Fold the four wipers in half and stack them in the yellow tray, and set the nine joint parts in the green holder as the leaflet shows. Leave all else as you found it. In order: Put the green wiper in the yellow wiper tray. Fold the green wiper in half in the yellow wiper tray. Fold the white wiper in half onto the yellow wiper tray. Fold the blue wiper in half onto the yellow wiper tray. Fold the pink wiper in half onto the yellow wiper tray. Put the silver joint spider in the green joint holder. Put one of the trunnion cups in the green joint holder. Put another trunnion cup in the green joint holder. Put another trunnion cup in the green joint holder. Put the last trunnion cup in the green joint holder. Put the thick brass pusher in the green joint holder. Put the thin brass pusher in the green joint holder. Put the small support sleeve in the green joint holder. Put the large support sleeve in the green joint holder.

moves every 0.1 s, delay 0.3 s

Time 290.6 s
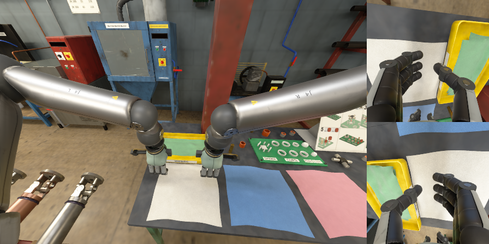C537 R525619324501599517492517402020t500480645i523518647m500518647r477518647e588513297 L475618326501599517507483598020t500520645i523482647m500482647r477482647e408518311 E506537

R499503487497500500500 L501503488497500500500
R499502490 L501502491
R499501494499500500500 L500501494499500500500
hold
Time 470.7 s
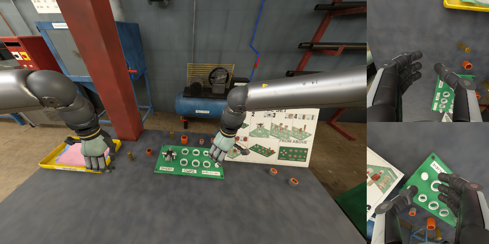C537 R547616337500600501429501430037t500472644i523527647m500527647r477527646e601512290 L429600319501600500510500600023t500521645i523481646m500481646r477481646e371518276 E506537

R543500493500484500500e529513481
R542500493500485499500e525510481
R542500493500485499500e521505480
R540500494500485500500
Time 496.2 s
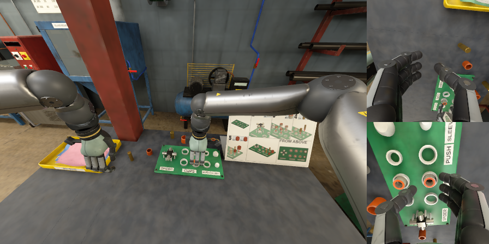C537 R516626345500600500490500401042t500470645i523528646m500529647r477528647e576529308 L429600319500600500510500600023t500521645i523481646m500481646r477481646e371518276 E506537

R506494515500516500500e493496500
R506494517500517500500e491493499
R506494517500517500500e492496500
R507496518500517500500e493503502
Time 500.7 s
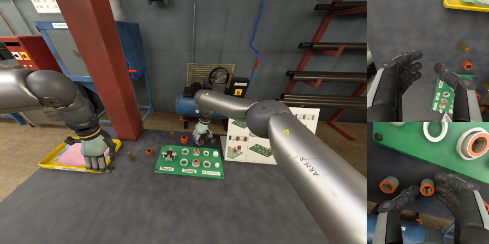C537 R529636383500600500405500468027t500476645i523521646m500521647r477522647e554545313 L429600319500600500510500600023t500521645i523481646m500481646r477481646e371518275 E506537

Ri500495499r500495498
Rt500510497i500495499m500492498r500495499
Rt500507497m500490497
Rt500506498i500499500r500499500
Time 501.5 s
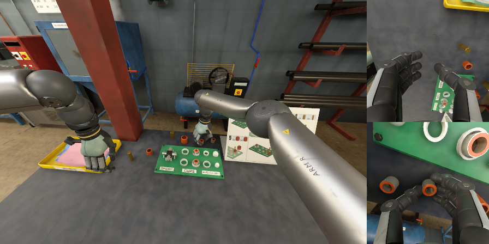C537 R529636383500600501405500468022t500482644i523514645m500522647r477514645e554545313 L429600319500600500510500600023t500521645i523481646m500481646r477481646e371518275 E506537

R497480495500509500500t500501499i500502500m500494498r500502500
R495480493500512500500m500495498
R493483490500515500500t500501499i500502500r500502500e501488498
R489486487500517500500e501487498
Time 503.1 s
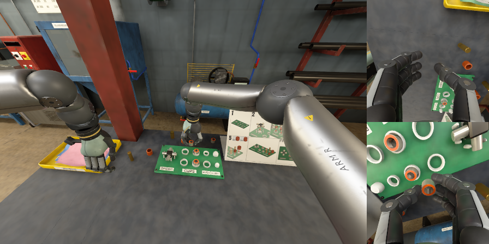C537 R510623368501600500411500545023t500480645i523515646m500521647r477515645e555532311 L429600319500600500510500600023t500521645i523481646m500481646r477481646e371518276 E506537

R492507492500515500500r500501500e493502500
R494508493500512500500e496506501
R496507495500510500500t500503499m500495498
R498504497500506500500t500505499i500499500r500499500
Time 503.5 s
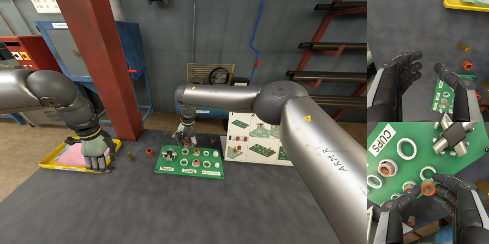C537 R504625364500600500427500569024t500479645i523517646m500520647r477517646e553533311 L429600319500600500510500600023t500521645i523481646m500481646r477481646e371518276 E506537

Rm500494498
Rt500506499i500498500
Rt500505499i500499500
Rt500504499m500495499
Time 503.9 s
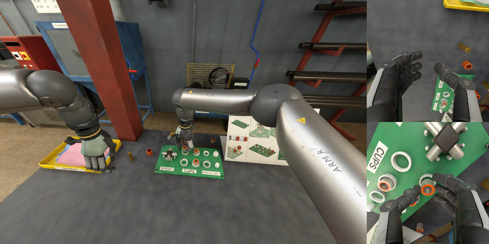C537 R502628362501600500436500577024t500479645i523517646m500520647r477517646e552535311 L429600319500600500510500600023t500521645i523481646m500481646r477481646e371518276 E506537

Rt500502499i500501500
Rm500496499r500501500
R501499499t500501499
hold
R501499499
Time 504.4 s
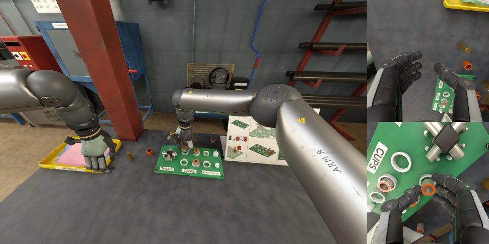C537 R502628362501600500436500577024t500479645i523517646m500521647r477517646e552535311 L429600319500600500510500600023t500521645i523481646m500481646r477481646e371518276 E506537

Rt500503499m500495498
Rt500505499i500499500m500494498r500499500
Rt500506499
R502501499
R502502500t500505499
R503504500t500503499m500495499
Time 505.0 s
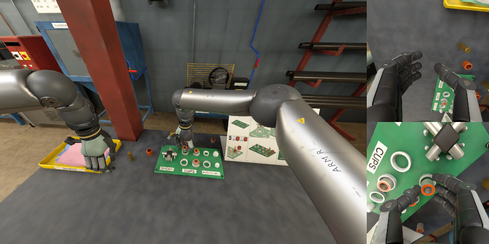C537 R502628363501600500436500577023t500479645i523516646m500520647r477517646e552535311 L429600319500600500510500600023t500521645i523481646m500481646r477481646e371518276 E506537

R502505499t500502499i500501500
R502506499t500501499m500495499r500501500
R501505499m500496499
R501504498
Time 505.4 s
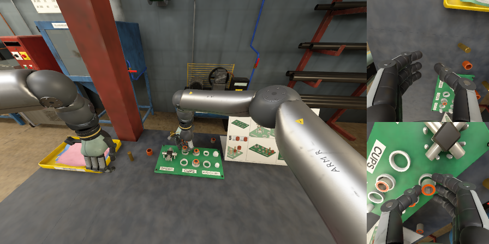C537 R502630363501600500436500577023t500480645i523516646m500521647r477516646e552536312 L429600319500600500510500600023t500521645i523481646m500481646r477481646e371518276 E506537

R500503498t500503499m500496498
Rt500504499i500499500m500495499r500499500
Rt500506499m500495499
Rm500494499
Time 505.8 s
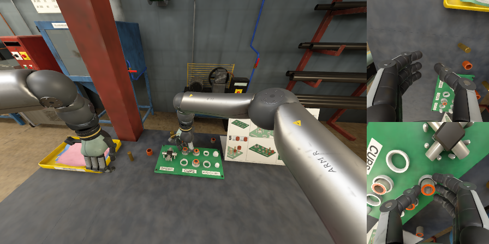C537 R503632363501600500436500577024t500479645i523517646m500520647r477517646e552537312 L429600319500600500510500600023t500521645i523481646m500481646r477481646e371518276 E506537

R501499499
Rt500503499m500495499
Rt500501500m500498500
R501498499t500499500i500501500m500501500r500501500
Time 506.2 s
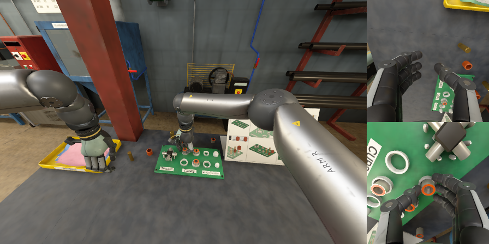C537 R503633363501600500436500577023t500480645i523516646m500521647r477516646e552538312 L429600319500600500510500600023t500521645i523481646m500481646r477481646e371518276 E506537

hold
R501498499t500499500i500502500r500502500
R501496499t500498500i500502500m500501500r500502500
R501494498t500496500i500504500m500503500r500504500
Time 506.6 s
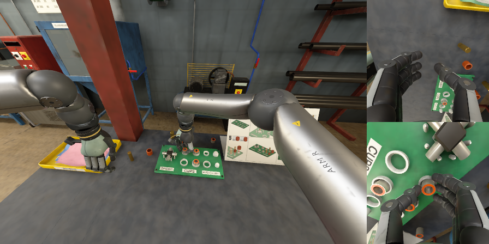C537 R503633363501600500436500577024t500479645i523516646m500521648r477516646e552537312 L429600319500600500510500600023t500521645i523481646m500481646r477481646e371518276 E506537

R501491498t500493499i500508500m500506499r500508500
R502489499t500492499i500510500m500507499r500510500
R503486500
R504486500t500496500m500503500r500505500
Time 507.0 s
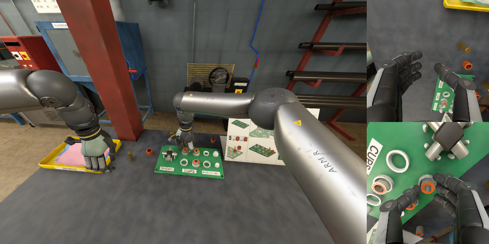C537 R503631363501600500436500577029t500476645i523519646m500523648r477519646e553536312 L429600319500600500510500600023t500521645i523481646m500481646r477481646e371518276 E506537

R503491500i500503500m500501500
R501497499
hold
hold
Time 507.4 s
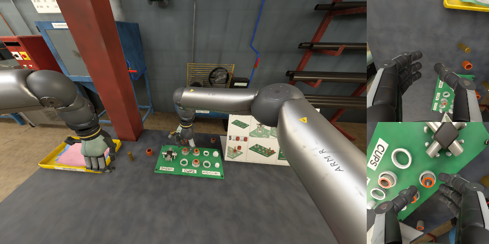C537 R503626363501600500436500577042t500470645i523528646m500529647r477528646e553534311 L429600319500600500510500600023t500521645i523481646m500481646r477481646e371518276 E506537

R507498501500504500500
R513496505501507499500
R520495510501510498500e500493498
R524494512501513498500e499492498
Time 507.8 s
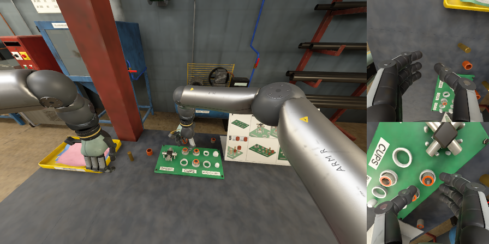C537 R504625364501600500437500577042t500470645i523529646m500529647r477529646e553534311 L429600319500600500510500600023t500521645i523481646m500481646r477481646e371518276 E506537

R525493513502515498500
R526495513502515497500
R527496513501515497500
R527498513501515497500
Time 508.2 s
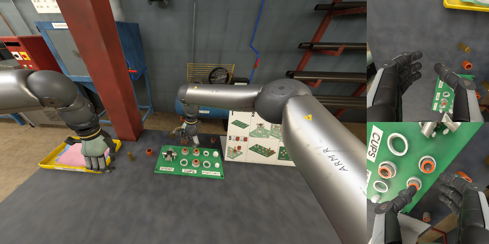C537 R512623369503600501451500587042t500470645i523529646m500529647r477529646e555531311 L429600319500600500510500600023t500521645i523481646m500481646r477481646e371518276 E506537

R528499513501515497500
R528500513501515497500
R529500513501515497500
R529501513501515497500e488508501
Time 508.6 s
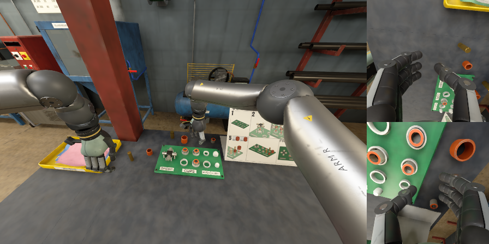C537 R524622375508600502472500596042t500470645i523529646m500529647r477529646e555533311 L429600319500600500510500600023t500521645i523481646m500481646r477481646e371518276 E506537

R527503512501515497500e483509501
R527503511501515496500e482512501
R521505508501511497500e485514501
R517507506501507498500
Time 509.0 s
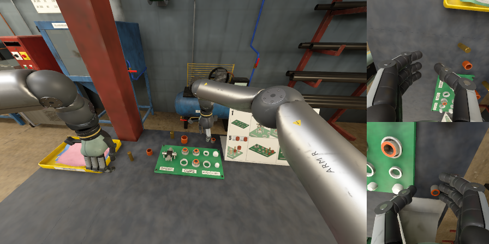C537 R534623380512599501492500600042t500470645i523529646m500529647r477529646e553536312 L429600319500600500510500600023t500521645i523481646m500481646r477481646e371518275 E506537

R512510503500503500500
R509511500500501500500
R505507499
hold
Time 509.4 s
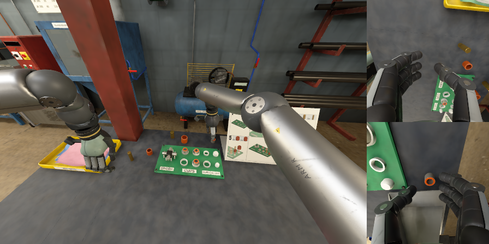C537 R544625385516599499509500600042t500470645i523529646m500529647r477529646e548540312 L429600319500600500510500600023t500521645i523481646m500481646r477481646e371518275 E506537

hold
hold
hold
hold
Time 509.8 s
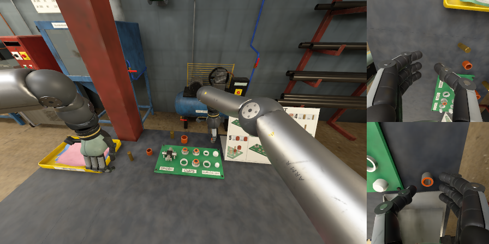C537 R546628386516599499510500599042t500470645i523529646m500529647r477529646e548543312 L429600319500600500510500600023t500521645i523481646m500481646r477481646e371518275 E506537

R502499497
hold
R501499497
hold
hold
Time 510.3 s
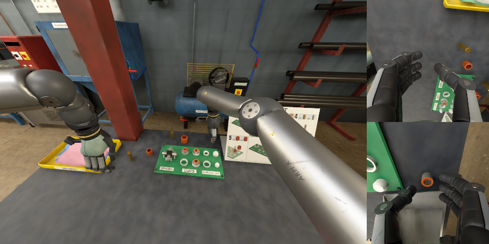C537 R546628386516599499510500599042t500470645i523529646m500529647r477529646e549543312 L429600319500600500510500600023t500521645i523481646m500481646r477481646e371518275 E506537

R501504497
R502509497
R502511497
R501511497
R501511497
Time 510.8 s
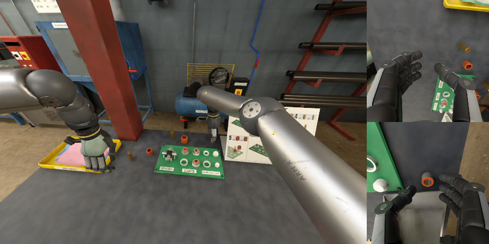C537 R546629386516599499510500599042t500470645i523529646m500529647r477529646e549544313 L429600319500600500510500600023t500521645i523481646m500481646r477481646e371518275 E506537

R501510498
hold
R501501498
hold
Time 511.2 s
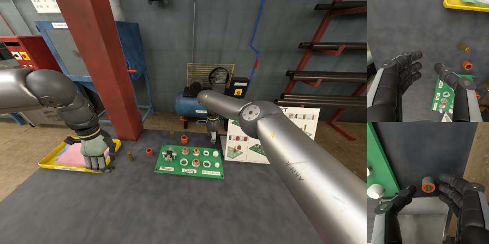C537 R546634385516599499510500599042t500470645i523529646m500529647r477529646e549546313 L429600319500600500510500600023t500521645i523481646m500481646r477481646e371518275 E506537

hold
Rt500502500i500499500m500498500r500499500
Rt500505500i500496501m500494500r500495500
Rt500508500i500492501m500491500r500492500
Rt500505500i500490500m500495500r500494500
Rt500505500i500494500m500494500r500495500
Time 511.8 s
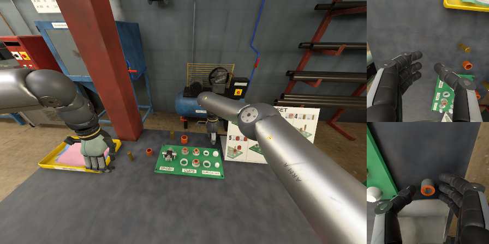C537 R546635386516599499510500599042t500470645i523529646m500529647r477529646e549547313 L429600319500600500510500600023t500521645i523481646m500481646r477481646e371518275 E506537

Rt500505500i500495500m500496500r500495500
Rt500503500i500499500m500498500r500499500
Rt500506498i500497499m500496499r500498499
Rt500510497i500495498m500494498r500496499
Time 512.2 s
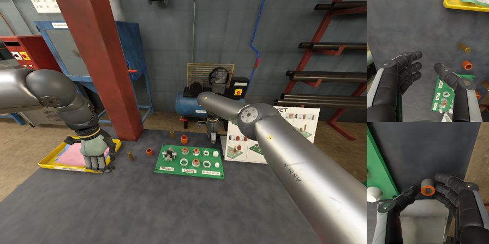C537 R546635386516599499510500599027t500477645i523520647m500521647r477521646e549547313 L429600319500600500510500600023t500521645i523481646m500481646r477481646e371518275 E506537

Rt500511496i500495498m500493498
Rt500510497i500495499m500491498r500495499
Rm500490497
Rt500507498
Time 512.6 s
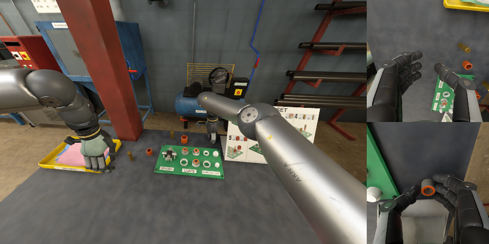C537 R546635386516599499510500599023t500480644i523516646m500521647r477518646e549547313 L429600319500600500510500600023t500521645i523481646m500481646r477481646e371518275 E506537

Rt500505499m500491498
Rt500503500i500501501m500492498r500501501
R501498497t500502500i500502501m500493498r500502501
R500492497t500501500i500503501m500494498r500503501
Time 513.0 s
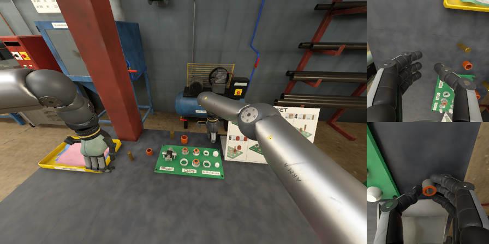C537 R546635386516599499510500599022t500482644i523513645m500522647r477514645e549547313 L429600319500600500510500600023t500521645i523481646m500481646r477481646e371518275 E506537

R499485497
R494478494t500501500m500495499
R489476490t500501499i500502500r500502500
R483478483m500496499
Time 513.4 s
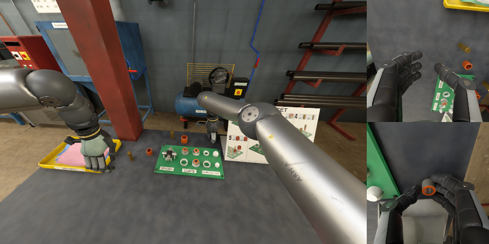C537 R546633385516599499510500599023t500480645i523515646m500521647r477516646e549545313 L429600319500600500510500600023t500521645i523481646m500481646r477481646e371518275 E506537

R478483478t500501500
R476488477t500502499m500495498
R476494477t500505499i500498500m500494498r500498500
R475497476t500506498e500490498
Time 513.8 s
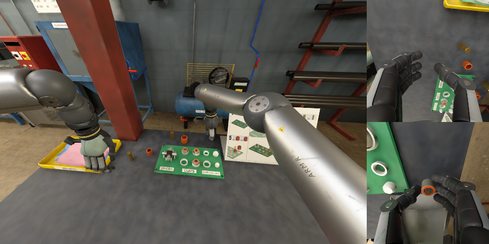C537 R540624381516599499510499599024t500479645i523516646m500520647r477518646e552536311 L429600319500600500510500600023t500521645i523481646m500481646r477481646e371518275 E506537

R475499476t500507498
R474499475t500506498
R474499475t500504499e492491497
R474499475t500503499m500495499e490489496
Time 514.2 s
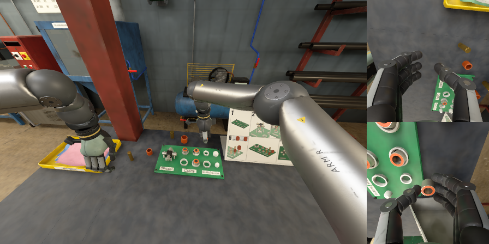C537 R528622371516599499510499599023t500479645i523515646m500520647r477517646e554531310 L429600319500600500510500600023t500521645i523481646m500481646r477481646e371518275 E506537

R474499475t500502499i500501500r500501500
R475499476
R477500476t500501500m500495499
R479500477
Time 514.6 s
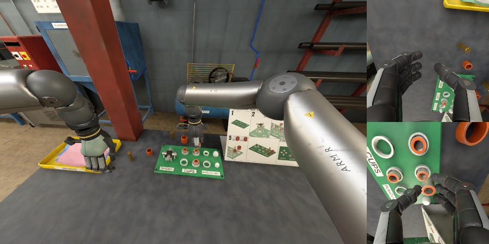C537 R516622361516599499510499599023t500480645i523515646m500521647r477516646e552527309 L429600319500600500510500600023t500521645i523481646m500481646r477481646e371518276 E506537

R480501478t500503499m500494498
R484505480499500500500t500504499
R487509483
R492511488m500495499
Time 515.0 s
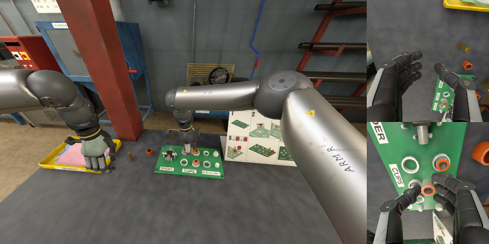C537 R507623353516599499510499599024t500479645i523516646m500520647r477517646e550527309 L429600319500600500510500600023t500521645i523481646m500481646r477481646e371518276 E506537

R495511492
R498507495
Rt500503499m500495498
hold
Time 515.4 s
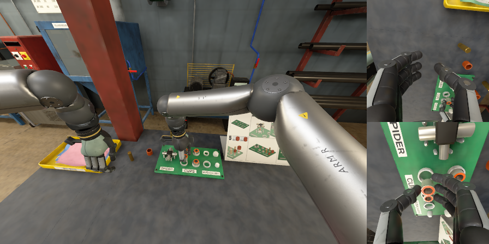C537 R501626346516599498510500599023t500479645i523516646m500520647r477517646e548529309 L429600319500600500510500600023t500521645i523481646m500481646r477481646e372518276 E506537

Rt500502499
Rm500496499
Rt500503499m500495499
R501499500t500505499
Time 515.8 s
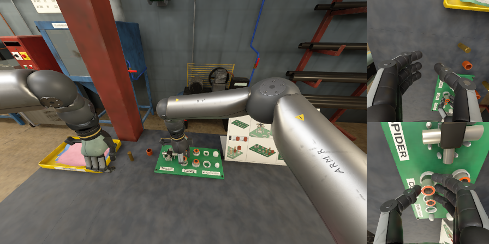C537 R500628345516599498510500599023t500479645i523516646m500520647r477517646e547531310 L429600319500600500510500600023t500521645i523481646m500481646r477481646e371518276 E506537

Ri500499500r500499500
hold
Rt500504499
Rt500503499
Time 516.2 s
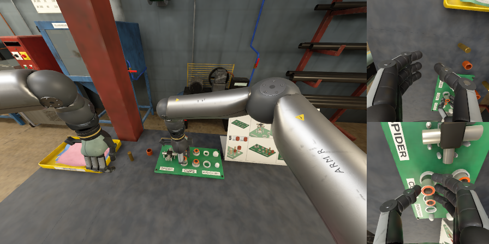C537 R500628345516599498510500599023t500479645i523516646m500520647r477517646e547531310 L429600319500600500510500600023t500521645i523481646m500481646r477481646e371518276 E506537

Rt500502499i500501500m500495498r500501500
Rt500501500m500496499
R500501499
R500503500
R500505500t500502499
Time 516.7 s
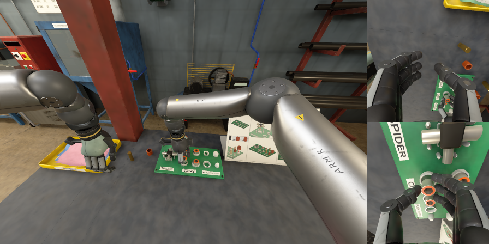C537 R500628345516599498510500599023t500479645i523515646m500520647r477517646e547531310 L429600319500600500510500600023t500521645i523481646m500481646r477481646e371518276 E506537

R500506499
R500506498
R501504499
R501502499t500504499m500495498
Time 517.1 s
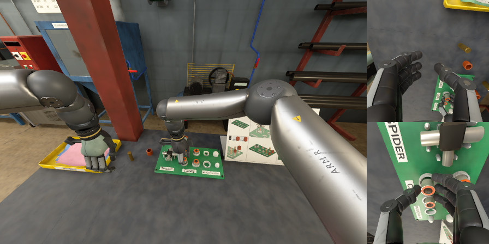C537 R500631346516599498510500599024t500479645i523516646m500520647r477517646e547532310 L429600319500600500510500600023t500521645i523481646m500481646r477481646e371518276 E506537

R501501499
Ri500499500r500499500
Rt500504499
hold
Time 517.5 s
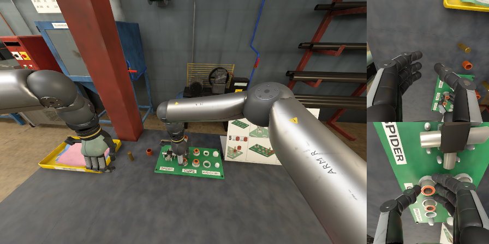C537 R500632346516599498510500599023t500479645i523516646m500520647r477517646e546533310 L429600319500600500510500600023t500521645i523481646m500481646r477481646e371518276 E506537

hold
Rt500502499m500497499
R501498499t500499500m500499500
Ri500501500m500501500r500501500
Rt500499500i500502500r500502500
R501497498t500499500m500501500
R501494498t500498500i500502500m500502500r500502500
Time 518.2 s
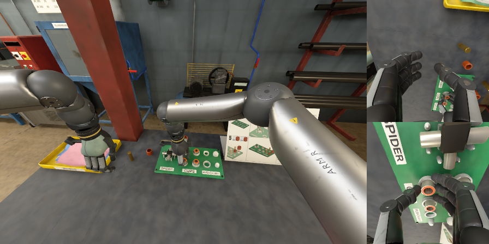C537 R500632346516599498510500599025t500478645i523515646m500521647r477516646e546533310 L429600319500600500510500600023t500521645i523481646m500481646r477481646e371518276 E506537

R501490499t500495500i500506500m500505500r500506500
R501486498t500492500i500511501m500508500r500509501
R502483497i500511501r500509501
R503483496i500508500m500504499
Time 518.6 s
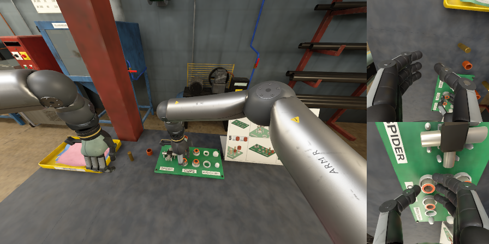C537 R500631346516599498510500600028t500477645i523517646m500522647r477518646e547533310 L429600319500600500510500600023t500521645i523481646m500481646r477481646e371518276 E506537

R503489497i500504500r500504500
hold
hold
hold
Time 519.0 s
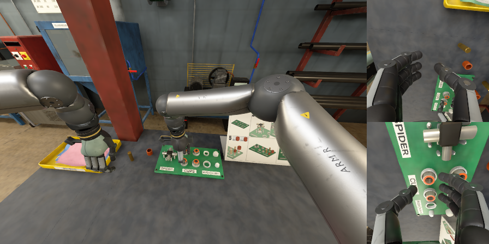C537 R501624345516599498510500599042t500470645i523528647m500529647r477528647e548528309 L429600319500600500510500600023t500521645i523481646m500481646r477481646e371518276 E506537

R508495495501497500500e507492498 L502499502t500502500i500498500m500498500r500498500
R517490491501493501500e519482495 L503500506t500505500i500494500m500494500r500494500
R528485487500489502500e533477493 L506500512t500509500i500491500m500491500r500491500
R535482484499486503500e542479492 L508500516500501500500t500508500i500492500r500492500
R537482483499484503500e546482490 L510501519
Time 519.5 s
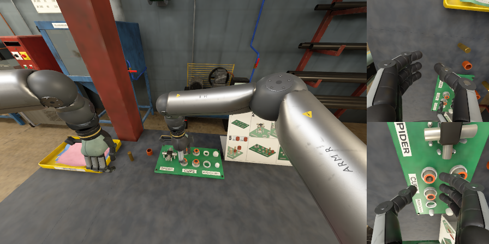C537 R502623344516599499508500600042t500470645i523529647m500529646r477529647e550527309 L429600320500600500510500600023t500521645i523481646m500480646r477481646e372518276 E506537

R536485483499484503500e544486488 L511502521
R534488483499485502500e540488487 L512502523
R532490484499486502500 L513502524
R531491485499486502500 L517503527501501500500
